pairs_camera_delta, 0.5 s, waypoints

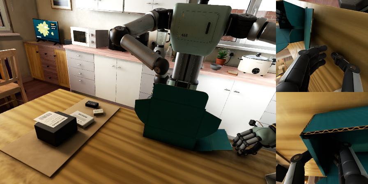R 55 160 750, -27 95 17, 92 31 -26, 3, tips 0 -12 142, 23 8 143, 0 9 144, -23 10 144. L 442 247 632, -77 55 33, 64 72 27, 13, tips 0 36 146, 23 5 142, 0 5 142, -23 5 142. Base. Camera 1313, 9 -90 -43

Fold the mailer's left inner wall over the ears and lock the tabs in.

R: position x=-3 y=+8 z=+6 rotation rx=+0.4 ry=+0.5 rz=+0.3 grip=-3 thumb thumb_x=+0 thumb_y=+24 thumb_z=-13 index index_x=+0 index_y=-9 index_z=-4 middle middle_x=+0 middle_y=-12 middle_z=-4 ring ring_x=+0 ring_y=-12 ring_z=-4 | L: position x=-3 y=+0 z=+1 rotation rx=+0.3 ry=-1.2 rz=+1.9 grip=-2 thumb thumb_x=+0 thumb_y=-12 thumb_z=-1 index index_x=+0 index_y=-9 index_z=+5 middle middle_x=+0 middle_y=-9 middle_z=+5 ring ring_x=+0 ring_y=-9 ring_z=+5 | base forward=+0 left=+0 turn_left=+0.0
